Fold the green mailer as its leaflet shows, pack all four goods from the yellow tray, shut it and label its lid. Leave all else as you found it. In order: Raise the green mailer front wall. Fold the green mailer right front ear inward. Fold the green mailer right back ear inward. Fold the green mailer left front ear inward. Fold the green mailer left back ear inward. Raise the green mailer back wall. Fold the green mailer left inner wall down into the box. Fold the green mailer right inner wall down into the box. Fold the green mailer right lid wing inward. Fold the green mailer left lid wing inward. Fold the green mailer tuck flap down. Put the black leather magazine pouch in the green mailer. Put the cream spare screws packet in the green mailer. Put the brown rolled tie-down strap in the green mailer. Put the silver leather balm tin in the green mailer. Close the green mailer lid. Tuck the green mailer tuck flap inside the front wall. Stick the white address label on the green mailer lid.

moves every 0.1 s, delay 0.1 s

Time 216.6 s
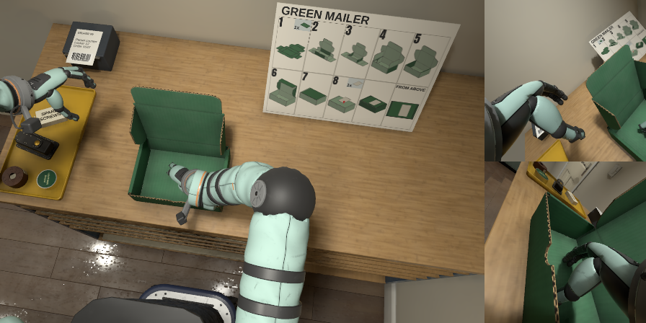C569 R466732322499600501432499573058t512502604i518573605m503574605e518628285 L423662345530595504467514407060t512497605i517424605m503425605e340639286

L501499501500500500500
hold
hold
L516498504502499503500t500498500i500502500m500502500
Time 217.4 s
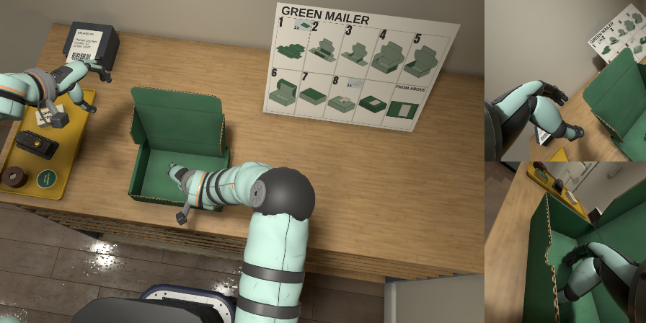C569 R466732322499600501432499573059t512502604i518573605m503574605e518628285 L440660350519598509468515406051t513492605i517429605m503429605e357636297

L551495511505497509500t500496500i500503500m500502500
L546504509505498508500t500503500i500499500m501500500
L538514507504498507500m500498500
L522524503
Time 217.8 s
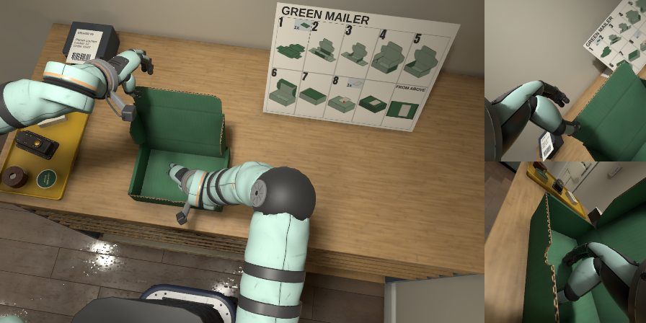C569 R466732322499600501432499573059t513503604i518574605m504574605e518628285 L458661353507599515469516406045t513488605i517431605m504430605e379634304

L507529499
L500520498
hold
hold
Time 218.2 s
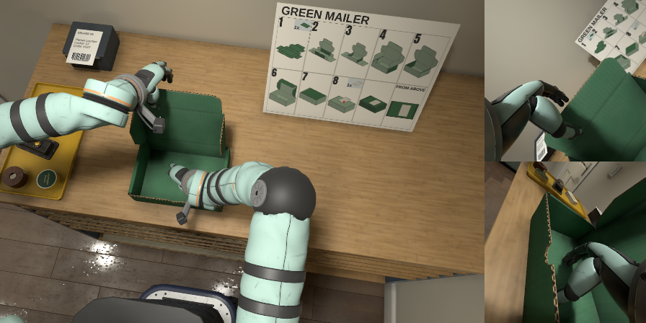C569 R466732322499600501432499573059t513503604i518574605m504574605e518628285 L462670353505599516470517406049t513491605i517430605m503429605e380638304

hold
Lt500494500i500505500m500505500
hold
Li500505500m500505500
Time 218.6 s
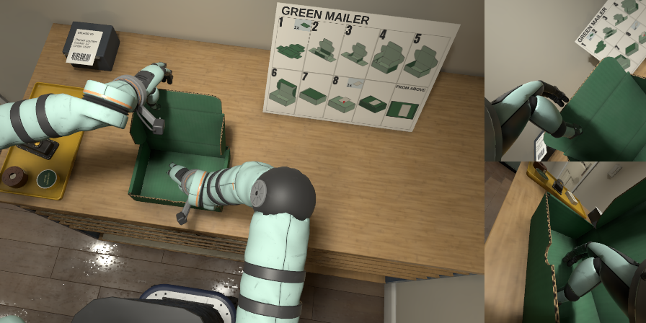C569 R466732322499600501432499573059t513503604i518574605m504574605e518628285 L462670353505599516470517406041t513487605i517434606m503433605e380638304

Lt500496500i500505500m500505500
Lt500496500i500505500m500505500
Lt500496500i500505500m500505500
Lt500496500i500506500m500505500
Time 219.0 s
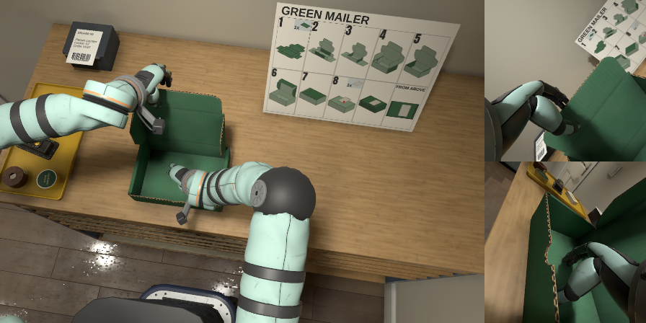C569 R466732322499600501432499573059t513503604i518574605m504574605e518628285 L462670353505599516470517406032t513483605i517439606m503438605e380638304

Lt500496500i500506500m500505500
Lt500496500i500506500m500505500
Lt500495500i500506500m500505500
Lt500495500i500506500m500505500
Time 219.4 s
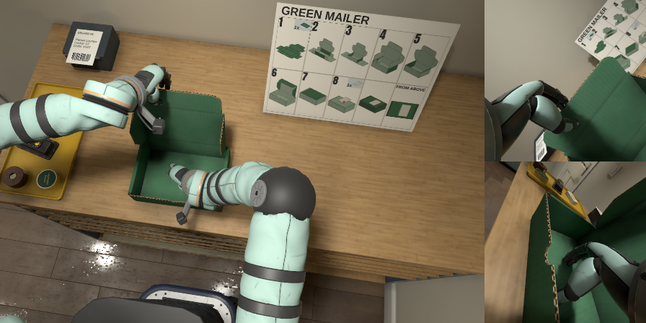C569 R466732322499600501432499573059t513503604i518574605m504574605e518628285 L462670353505599516470517406019t513478605i517447606m503445605e380638304

Lt500495500i500506500m500505500
Lt500495500i500506500m500505500
Lt500495500i500506500m500505500
Lt500495500i500507500m500505500
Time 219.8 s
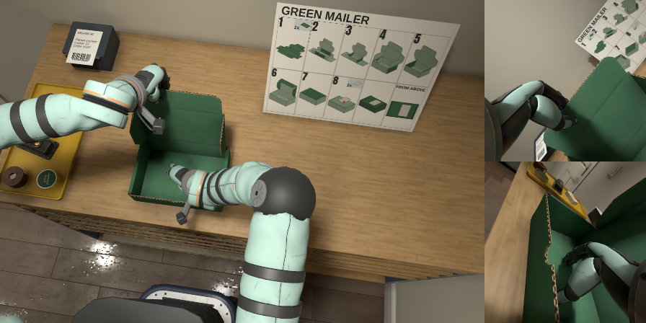C569 R466732322499600501432499573059t513503604i518574605m504574605e518628285 L462670353505599516470517406008t513473605i517453606m503451605e380638304

Lt500495500m500505500
Lt500495500m500505500
Lt500497499i500504499m500501500
Lt501482493i499512495m500504498
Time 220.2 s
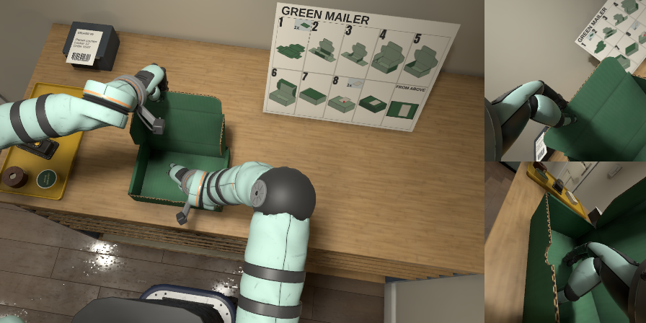C569 R466732322499600501432499573059t513503604i518574605m504574605e518628285 L462670353505599516470517406002t513471605i518457606m503456605e380638304

Lt504468483i498522489m501508495
Lt506460474i497528483m501511493
Lt505462475
Li496529482
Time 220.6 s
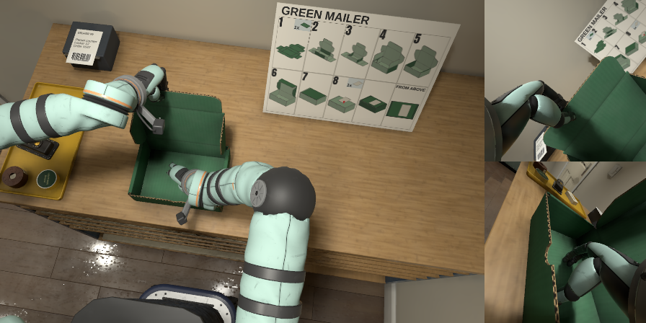C569 R466732322499600501432499573059t513503604i518574605m504574605e518628285 L462670353505599516470517406000t514468604i518458605m503459603e380638304

Lt505463476
hold
hold
L499500494504501499500
L498501487507501498500
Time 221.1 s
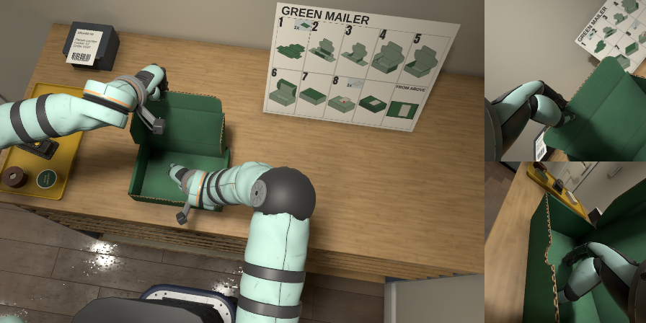C569 R466732322499600501432499573059t513503604i518574605m504574605e518628285 L461670351506598520470521407000t514468604i518458605m502459603e379638304

L497504485509500498500
L497507486510500497500
L498510487511500497500
L498512488513500496500
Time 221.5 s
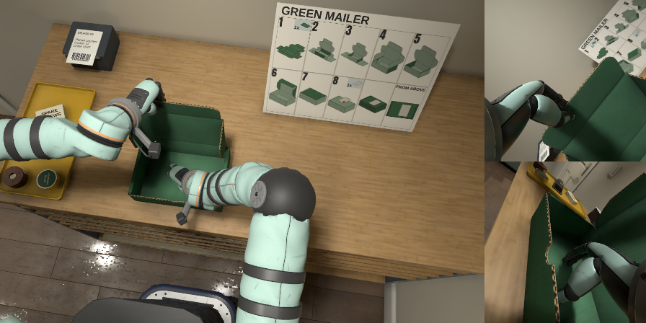C569 R466732321500600501432499573059t512503604i518574605m503575605e518628285 L460670345511592536472538412000t514467604i518458606m502459603e374641304

L498514490515500495500
L498516492516500495500
L499518495517500496500e495523499
L499519498517500495500e497524499
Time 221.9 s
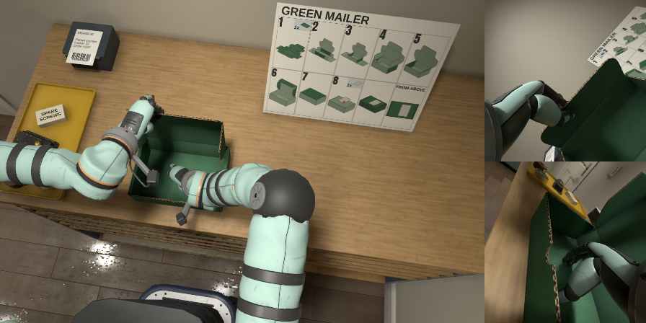C569 R466732321500600501432499573059t512503604i518574605m503575605e518628285 L460672341518581557475559423000t514466603i518457606m502458603e371648303

L499520499518501494500
L500521500518500495500
L500521501519500494500
L500522503519500494500e503527496
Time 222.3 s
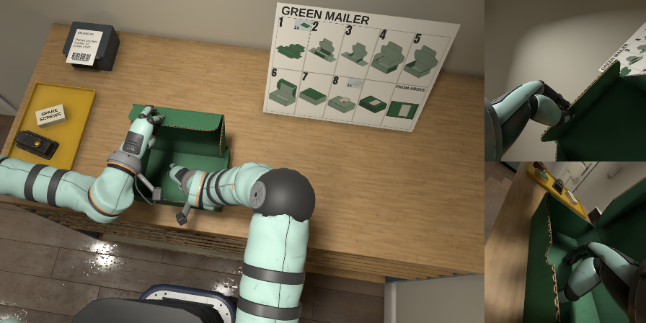C569 R466732321500600501432499573059t512503604i518574605m503575605e518628285 L460678341525555580483584448000t514467604i518457606m502457603e371661302

L501522509515500495500
L502520516511501496500
L503520522506501498500
L503519526501500500500
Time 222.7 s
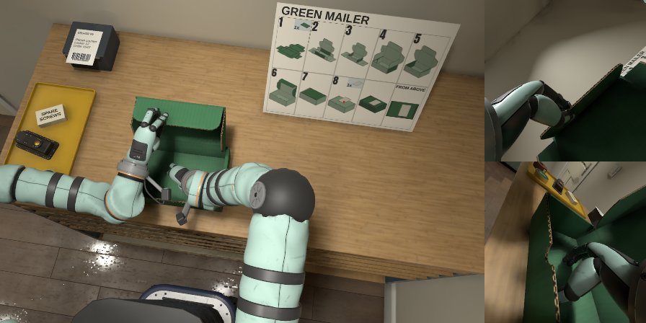C569 R466732321500600501432499573059t512503604i518574605m503575605e518628285 L460683347528538588488592464000t514467603i518457606m502455603e374667301

L504517528495500501500e508494503
L504515530489500503500e508486505
L504514529483501505500e507482505
L504512526481501505500e506481505
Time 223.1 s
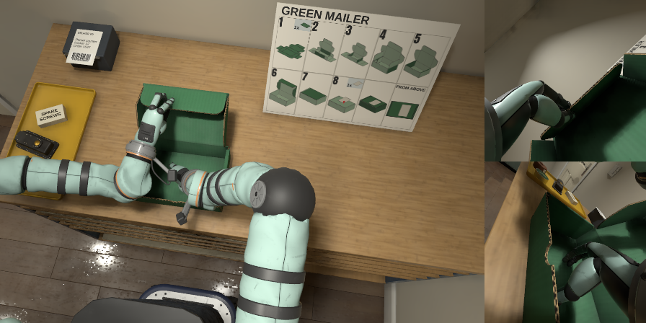C569 R466732322499600501432499573059t513503604i518574605m504574605e518628285 L462688360526549583484587454000t514466603i518457606m502456604e377662303

L502508515487500503500e505487503
L501504504e502495501
hold
hold
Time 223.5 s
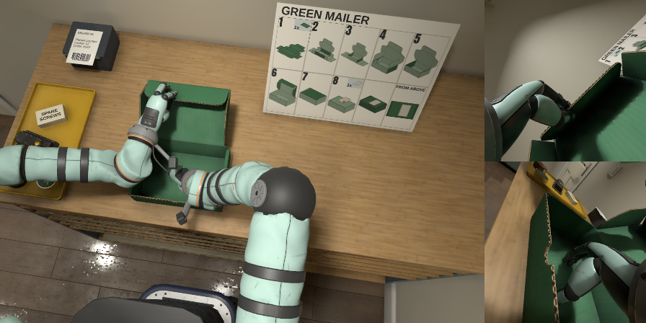C569 R466732322499600501432499573059t513503604i518574605m504574605e518628285 L463690364525558578483582445000t514466603i518457606m502457604e378659304

L500491494494500503500t502480491i498516493m502506497
L499480487489500504500t500499500i500499500m500501500
L498476484487500504500t500501500m500499500e492472501
L498475483486500504500t500501500i501499500m499498500
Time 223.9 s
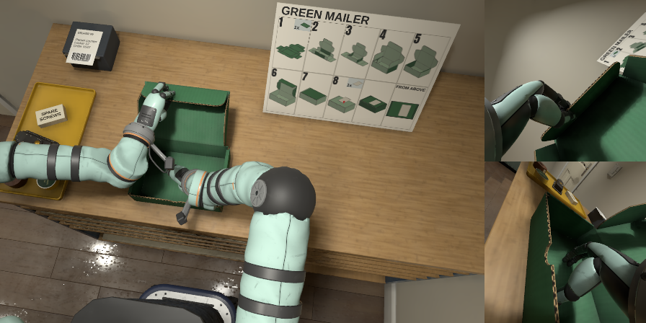C569 R466732322499600501432499573059t513503604i518574605m503574605e518628285 L462682358522570568479572434001t514469604i518454606m502456604e376651304

L499477483488500504500t500501499i500499500m499497500
L499482485491500504500t500502499i500498500m499497500
L499489491494500502500t499509500i500489499m500491501
L500494496496500501500t499514501i499482499m501486501
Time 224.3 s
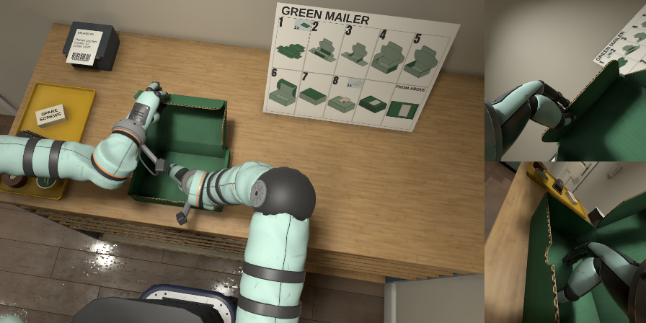C569 R466732322499600501432499573059t513503604i518574605m504574605e518628285 L461676352519578560476563426007t514471603i518451606m501452604e373643304

Lt499517501i499482499m501483501
Lt500517501i499484500m502482501
Lt500511500i500491500m501488500
Lm501494500
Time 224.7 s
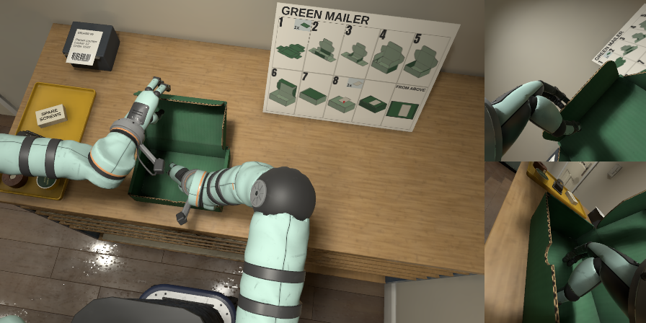C569 R466732322499600501432499573059t513503604i518574605m504574605e518628285 L461675351519579559476562425047t513490605i517431606m503431605e373642303

hold
Lt500499500i500501500m501501500
R502499499t500501501i500502500m500502501 L491497500505503498500t500504500i500496500m500496500
R502483499t500499501i500504500m500503501e499484496 L475493499512507495500m500496500e467502490
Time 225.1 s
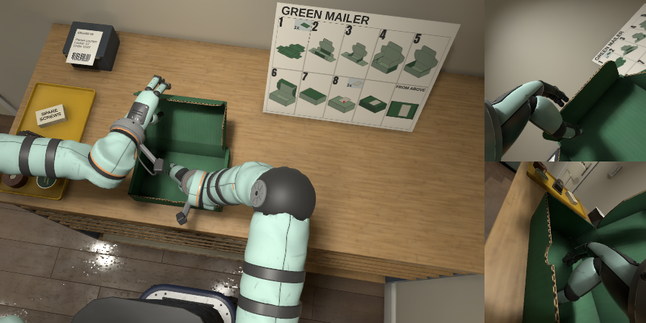C569 R466732321499600501432499573059t513504604i518575605m504575605e518628285 L459675352521577561475564428050t513492604i518429606m503430605e371643303

R501463500t500496500i500504500m500504500e497466490 L462490498509511497500e451491481
R500448498t500496500i500504500 L452487499499513501500e446477472
R508447495501501500500 L448487501488513507500e451462466
R521454493501501501500 L449488502480514512500e466451464
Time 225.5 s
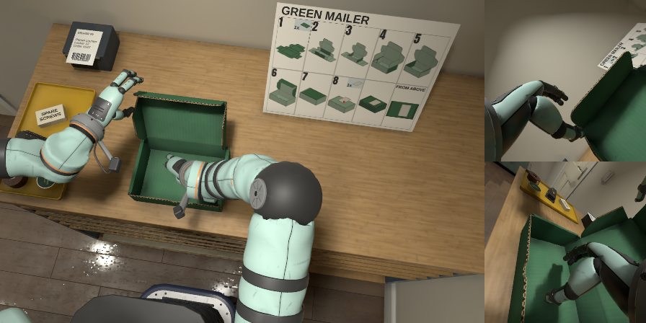C569 R468710321499600502433498574067t512499605i518579605m504579605e519610278 L437670353529580552458559431057t513496604i518426606m503426605e349633292

R536465492501501502500 L452493503478512513500e480450467
R549479491501502502500 L454501503480507511500e492457473
R554484491502503502500 L455508502486502508500e495470479
R554485490502503502500 L456518499491498505500e491490485
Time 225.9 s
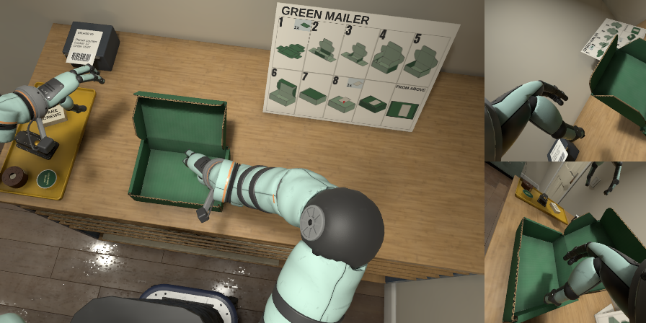C569 R489701317496600505435493576068t512499605i518580605m504579605e537603266 L416673353520594528445535424057t513496604i518425606m503426605e342616279

R546486492502503502500 L462521497494496503500e490501490
R534489494501503501500 L472517497496496502500e494503495
R527491497501503501500 L478514498497497502500e496502497
R525491499501503501500e520504482 L480512499498497502500
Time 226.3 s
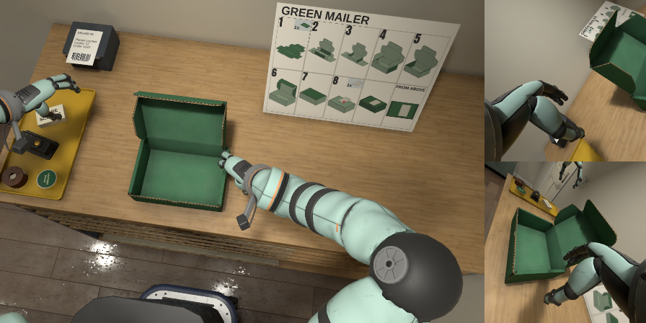C569 R502697315494599508438490578068t512499605i518580605m504579605e552603254 L405681352516596524448529420057t513496604i518425606m503426605e338617275

R525492498501503501500e520506482 L482512499498498501500
R521493497502502501500e517506484 L484510498498498501500
R518493498502502500500e514506486 L485508498498498502500
R518494498501502500500e514508486 L486509498498498501500e497505499
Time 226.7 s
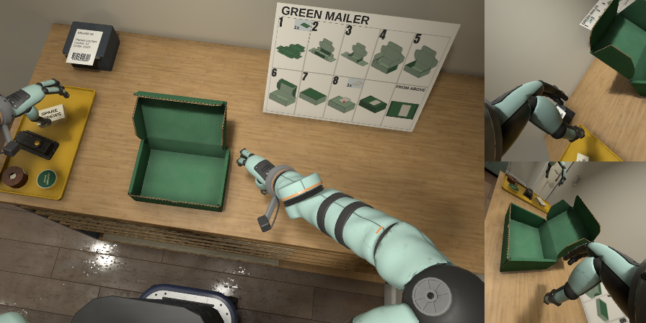C569 R513693315493599511442487580068t512499605i518580605m504579605e560605246 L396686352514597521450525417057t513496604i518425606m503426605e336618273

R518493498501502501500e517511484 L486508499498498501500e495508497
R517493497501502501500e519516482 L485508499e497505498
R520493497501502501500e523522478 L481512498498498502500e496505498
R528490497502503501500e525528471 L469519497496496503500e490512495
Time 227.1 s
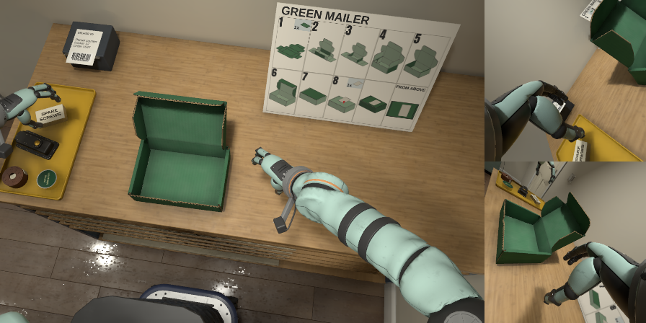C569 R522690314491599513445484582068t512499605i518580605m504579605e569612237 L388692352511598518452521415057t513496604i518425606m503426605e333621271

R528489496502503501500e519523473 L460524497495495503500e489514493
R515494497501502501500 L458527497495495503500e491515495
L460524498496495502500e493512496
L466521498496496502500
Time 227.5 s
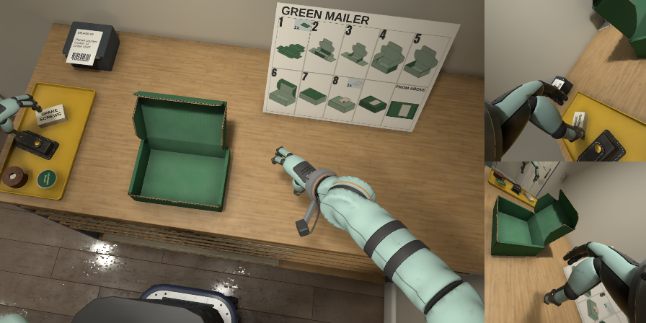C569 R528688314490598515447483583068t512499605i518580605m504579605e574618229 L370703351506599512458513410057t513496604i518425606m503426605e328627268

L476515499497497502500
L487507499
L495501498500499501500
hold
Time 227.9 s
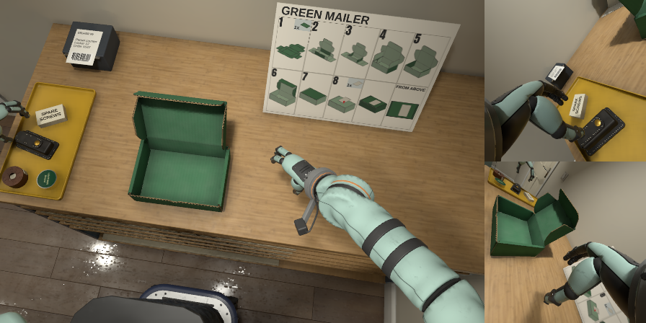C569 R528689314491599514447483583068t512499605i518580605m504579605e574618229 L364707351504599510460511409057t513496604i518425606m503426605e328628268

hold
hold
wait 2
R500498498
L501498498
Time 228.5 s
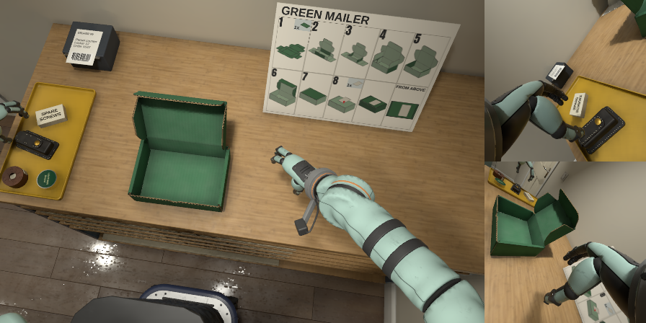C569 R528689314491599514447483583068t512499605i518580605m504579605e574618229 L364707351504599510460511409057t513496604i518425606m503426605e328628268

hold
L500498498
hold
hold
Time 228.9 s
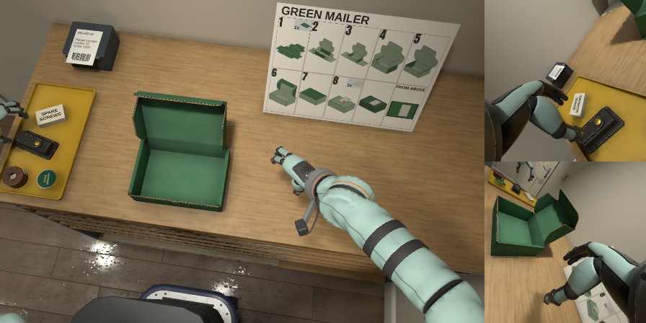C569 R528688314491599514447483583068t512499605i518580605m504579605e574618229 L364707350504599510460511409057t513496604i518425606m503426605e327628267

L500508498
L500518498500499500500
L500525498
L499528498500499500500e501518509
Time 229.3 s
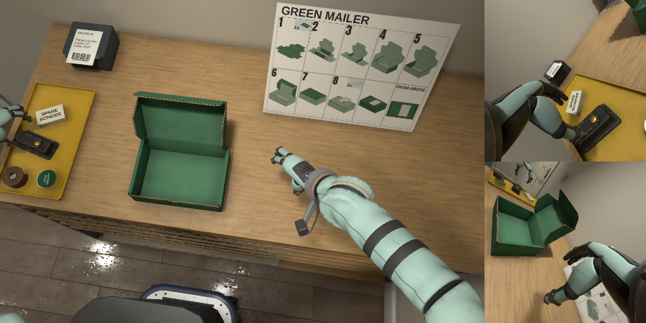C569 R528688313491599514447483583068t512499605i518580605m504579605e574618229 L364714350504599510461511408057t513496604i518425606m503426605e329631270

L499529499500499500500
L500529499500499500500
L500525498500499500500
L499520498
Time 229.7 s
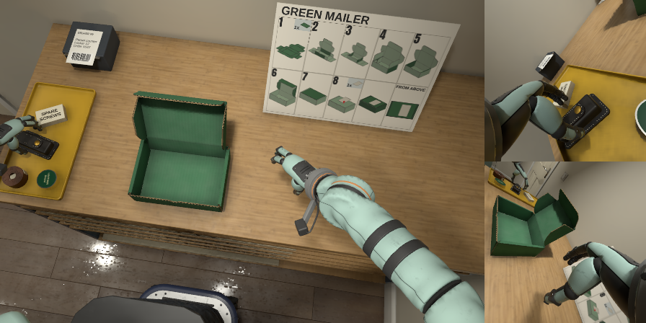C569 R528688314491599514447483583068t512499605i518580605m504579605e574618229 L364729350504600509462510408057t513496604i518425606m503426605e328640273

L500511499
hold
hold
hold
Lt500494500i500504500m500505500
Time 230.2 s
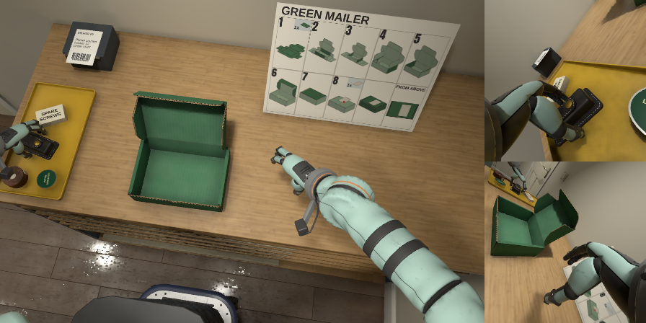C569 R528688314491599514447483583068t512499605i518580605m504579605e574618229 L364731350504599509463510408057t513495604i518426606m503426605e328643273

hold
Lt500494500m500505500
Lt500495500i500504500m500505500
Lt500496500i500504500m500505500
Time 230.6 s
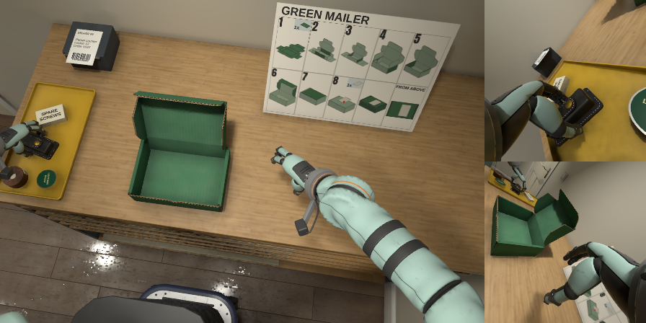C569 R528688314491599514447483583068t512499605i518580605m504579605e574618229 L364731350504599509463510408044t513489604i518431606m503433605e328643273

Lt500496500i500504500m500505500
Lt500496500i500505500m500505500
Lt500496500i500505500m501500500
Lt500496500i500506500m500499500
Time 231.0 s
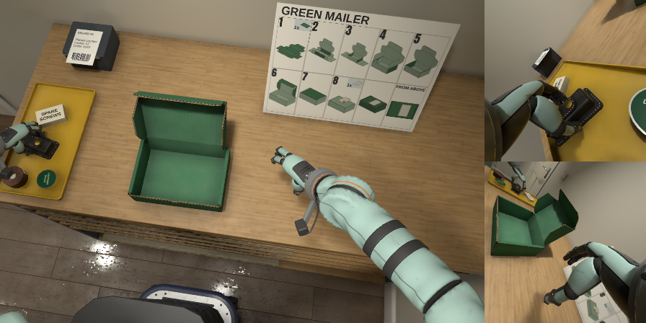C569 R528688314491599514447483583068t512499605i518580605m504579605e574618229 L364730350504599509463510408038t513486605i518436606m504435605e328643273

Lt500501500i500501500m500501500
Lt500492499i500506499m500504499
Lt501484497i500511498m500507499
Lt502477495i500514497m500508498
L500490499t502477494
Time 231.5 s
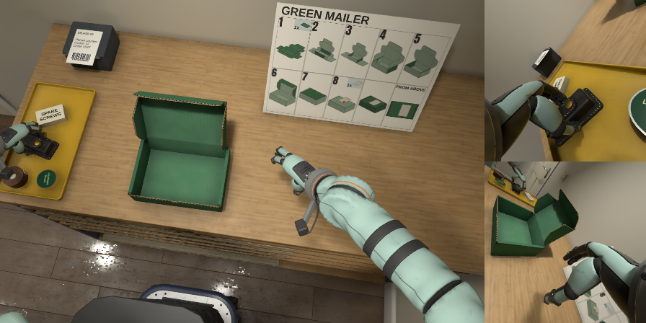C569 R528688313491598514447483583068t512499605i518580605m504579605e574618229 L364730350504600509463510408036t513486605i518438606m503437605e328643273

L501473498t502476494i499515497m500509498
L513465495500499500500
L533470488499498499500
L546477484499497499500t503476493i500514496m500509498
